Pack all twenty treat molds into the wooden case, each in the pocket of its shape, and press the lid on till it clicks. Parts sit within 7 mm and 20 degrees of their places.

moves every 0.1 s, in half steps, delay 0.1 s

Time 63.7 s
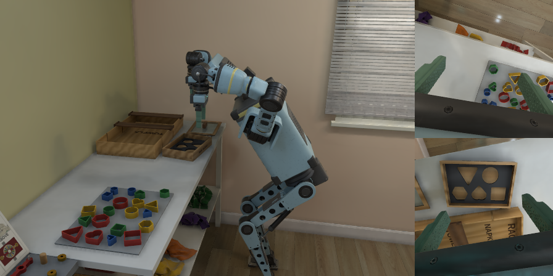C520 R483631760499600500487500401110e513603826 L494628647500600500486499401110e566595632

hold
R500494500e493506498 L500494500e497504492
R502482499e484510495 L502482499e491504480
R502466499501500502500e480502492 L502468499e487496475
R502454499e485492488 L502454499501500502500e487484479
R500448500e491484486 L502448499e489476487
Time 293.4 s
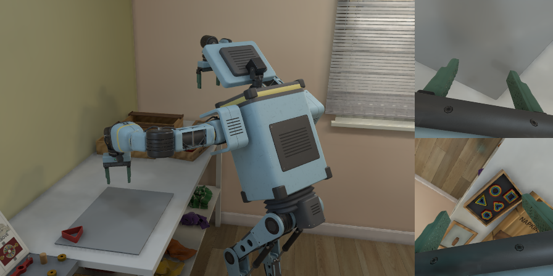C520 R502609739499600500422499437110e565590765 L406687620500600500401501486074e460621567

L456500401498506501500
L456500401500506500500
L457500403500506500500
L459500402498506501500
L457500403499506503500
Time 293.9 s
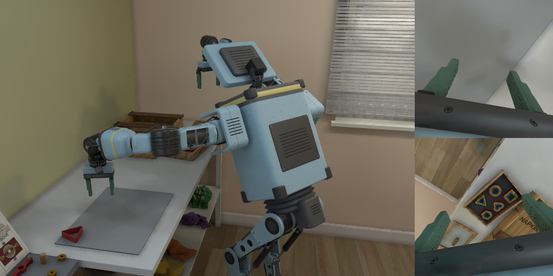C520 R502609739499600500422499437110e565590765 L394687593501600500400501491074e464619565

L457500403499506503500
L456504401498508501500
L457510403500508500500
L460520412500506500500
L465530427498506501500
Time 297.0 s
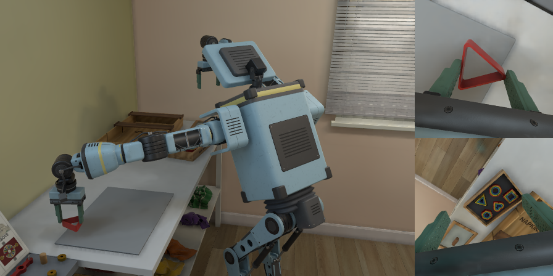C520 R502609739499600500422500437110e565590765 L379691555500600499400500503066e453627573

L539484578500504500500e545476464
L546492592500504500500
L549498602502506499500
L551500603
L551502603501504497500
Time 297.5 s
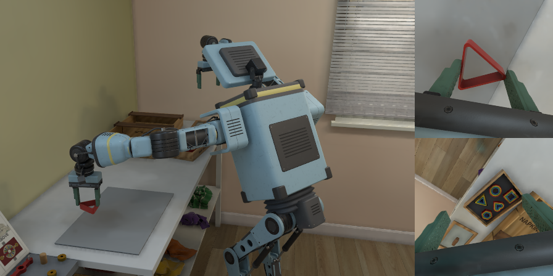C520 R502609739499600500422500437110e565591764 L390687578499600499400499507066e465620564

L549502602502506499500
L549502602502506499500e498502501
L551502601501504497500e491506505
L551500603501504497500e484508510
L551502601502506499500
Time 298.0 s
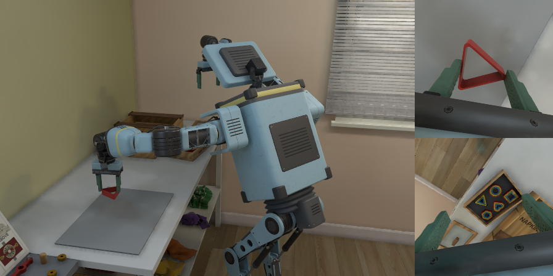C520 R502609739499600500422500437110e565591765 L403687606499600499401500511066e466619564

L549500602502506499500
L551502601
L549500602500504500500
L549500602500506500500
L550500599
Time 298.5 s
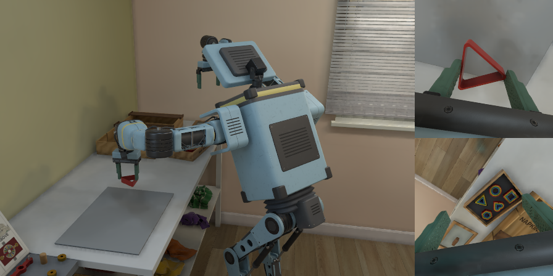C520 R502609739499600500422500437110e565590765 L416687634499600500401499515066e457622570

L550500599502504499500
L548500600502506499500
L548500600
L550500599499504498500
L551500601500506500500e453542592
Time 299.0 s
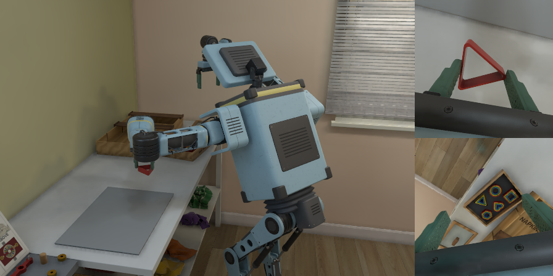C520 R502609739499600500422500437110e565590765 L430687662500600500402500519066e443632586

L548500600500506500500
L551500601
L551502601502504499500
L550500599502506499500
L548500598
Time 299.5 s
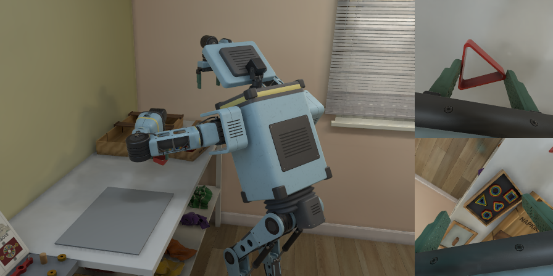C520 R502609739499600500422500437110e565590764 L443687690500600500403500524066e432643615

L551500601500504500500
L551500601500506500500e508510613
L550502599500506500500e516504611
L548500600503504501500e523504606
L550500599503504501500e531504606
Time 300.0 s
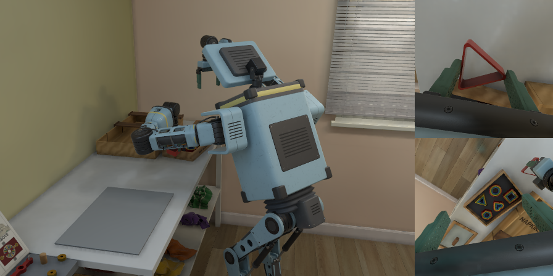C520 R502609739499600500422500437110e565590765 L456687718500600499404501528066e433648647

L551498601502504499500e539498603
L551500601500504500500
L548500600500506500500
L548502598502506499500
L548502600503504501500
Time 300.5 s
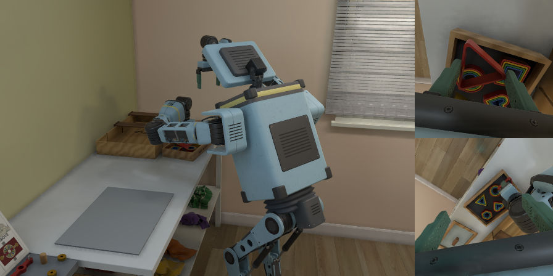C520 R502609739499600500422500437110e565590765 L470687745500600499405501533066e444648675

L550504599503504501500
L546508594503504501500
L541514583502506499500
L529520560
L517520537
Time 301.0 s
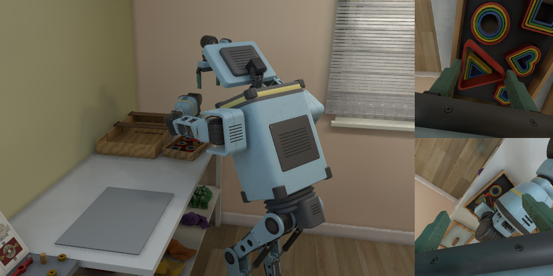C520 R502609739499600500422500437110e565590765 L483689772500600499407501537066e465644698

L506514517
L499506504
L498502501500502500500
hold
hold
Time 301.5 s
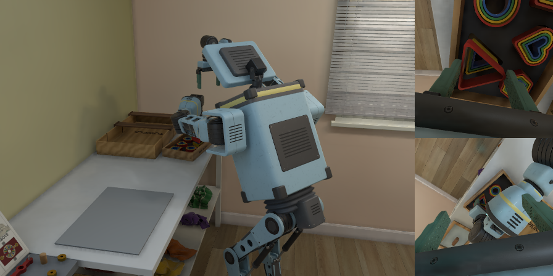C520 R502609738499600500422500437110e565590765 L485692777500600500407500538066e470645701

L500506500
L499512498500498500500
L499514498
L500512500
L500512500
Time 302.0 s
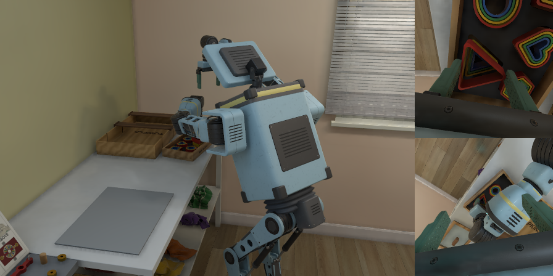C520 R502609739499600500422499437110e565591765 L485694776500600500407500537066e470646701

L500514500
L500516500
L500518500e500502500
L500516500
L500512500
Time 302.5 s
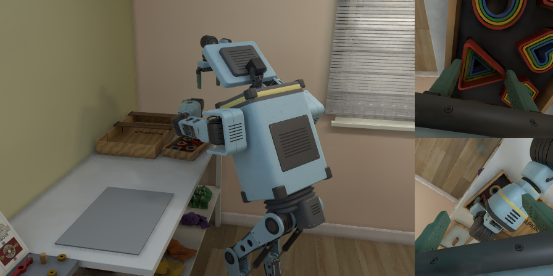C520 R502609739499600500422499437110e565590765 L485698777500600500407500537066e471647701

L500512500
L500512500
hold
hold
L500500500
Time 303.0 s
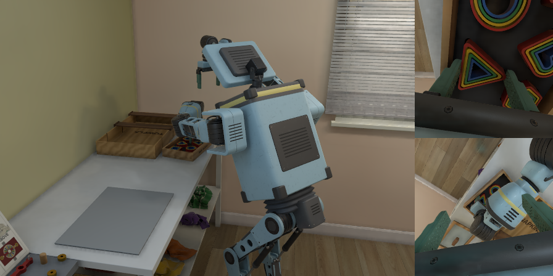C520 R502609739499600500422499437110e565590765 L485701777500600500407500537066e471648701

hold
L500500500500500500510
L500500500500500500504
hold
hold
L500498500
